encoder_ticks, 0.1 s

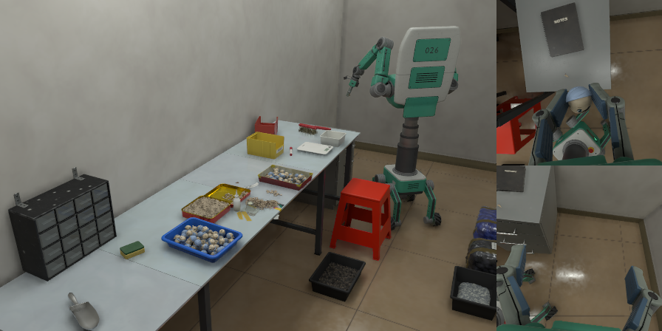R joints 144 13 33 132 15 20 130, 457 -55 343, 50 51 -70, 71 -71 0, 116. L joints 155 -17 -13 122 8 -27 49, 443 364 348, 13 30 -94, 87 -50 -4, 29. Torso joints 235. Base. Camera -3236 1768 1346, 91 -13 -39, -15 -99 -1
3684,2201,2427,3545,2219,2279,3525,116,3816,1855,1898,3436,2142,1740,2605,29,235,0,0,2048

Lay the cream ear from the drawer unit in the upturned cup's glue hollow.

3684,2207,2426,3549,2215,2281,3524,116,3818,1850,1900,3437,2143,1739,2607,25,235,30,37,2113
